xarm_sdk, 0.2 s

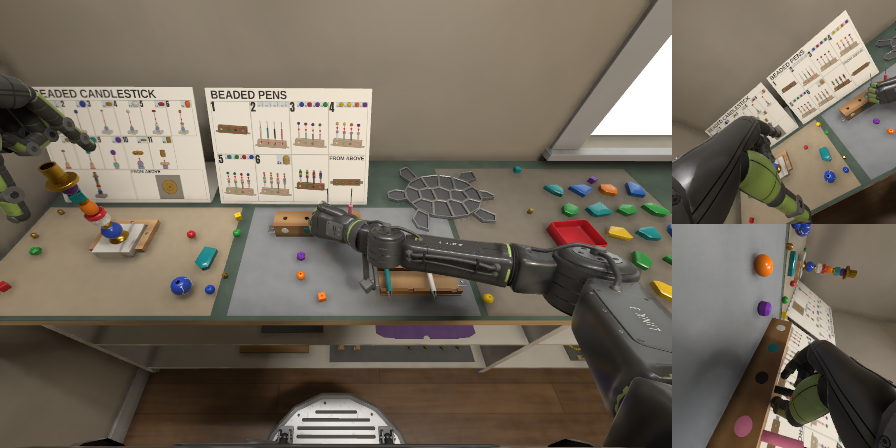R 547 24 55, 87 4 -50, 0 100 8, 15, tips 13 27 124, 15 70 125, 7 44 69, -10 41 61, -21 40 55. L 339 320 367, 0 0 -100, -100 0 0, 72, tips 15 12 123, 16 -105 124, 6 -44 75, -10 -40 67, -21 -39 60. Base. Head 0 50. Camera 98 2 565, 64 0 -77, 0 -100 0
right.set_servo_cartesian([546.5, 24.0, 55.4, 170.5, 59.6, 171.7])
right.set_gripper_position(129)
right.move_thumb(13.2, 27.3, 123.8)
right.move_index(14.6, 69.9, 124.9)
right.move_middle(6.8, 43.7, 69.1)
right.move_ring(-9.7, 41.3, 60.6)
right.move_little(-21.5, 40.0, 54.7)
left.set_servo_cartesian([339.4, 320.0, 367.2, 179.9, -0.2, -89.9])
left.set_gripper_position(636)
left.move_thumb(15.1, 12.3, 123.0)
left.move_index(15.6, -105.5, 123.8)
left.move_middle(6.0, -43.6, 74.7)
left.move_ring(-10.2, -39.6, 66.8)
left.move_little(-21.3, -38.8, 59.6)
base.move(0.0, 0.0, 0.0)
head.move(0.1, 50.1)

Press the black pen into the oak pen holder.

right.set_servo_cartesian([546.7, 23.4, 55.0, 170.5, 59.7, 171.6])
right.set_gripper_position(112)
right.move_thumb(16.2, 27.3, 124.9)
right.move_index(14.6, 66.9, 125.3)
right.move_middle(6.3, 43.7, 70.3)
right.move_ring(-9.7, 40.1, 65.1)
right.move_little(-21.0, 39.6, 58.4)
left.set_servo_cartesian([339.2, 319.8, 367.2, 180.0, -0.1, -89.9])
left.set_gripper_position(637)
left.move_thumb(15.0, 12.0, 123.1)
left.move_index(15.5, -105.6, 124.0)
left.move_middle(5.8, -43.7, 75.0)
left.move_ring(-10.3, -39.7, 66.5)
left.move_little(-20.7, -38.8, 60.4)
base.move(0.1, 0.0, 0.0)
